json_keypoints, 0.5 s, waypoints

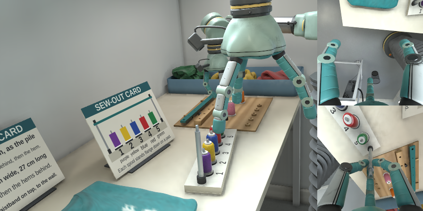R 430 -322 166, 0 0 -100, 5 -100 0, 8, tips 0 -11 146, 12 7 146, -10 6 146. L 554 319 321, 0 0 -100, 0 -100 0, 142, tips 0 82 147, 71 -41 147, -71 -41 147. Camera 753 822 506, -9 -95 -29, -99 12 -11
{"right": {"points": [429.9, -322.3, 286.4, 429.0, -307.8, 166.5, 430.4, -336.1, 166.4], "thumb": [0.0, -11.5, 146.2], "index": [11.7, 7.0, 146.1], "middle": [-9.7, 5.9, 146.5]}, "left": {"points": [554.2, 318.7, 441.3, 554.0, 237.5, 321.4, 553.9, 399.6, 321.3], "thumb": [0.0, 82.0, 146.6], "index": [71.1, -41.0, 146.5], "middle": [-71.1, -41.1, 146.5]}}

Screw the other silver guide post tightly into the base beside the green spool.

{"right": {"points": [429.8, -321.7, 283.4, 430.3, -311.4, 163.5, 429.0, -331.4, 163.4], "thumb": [0.0, -0.8, 140.4], "index": [-2.5, -1.4, 137.5], "middle": [5.1, -1.4, 137.5]}, "left": {"points": [554.2, 318.7, 441.3, 554.2, 237.5, 321.4, 553.8, 399.6, 321.2]}}
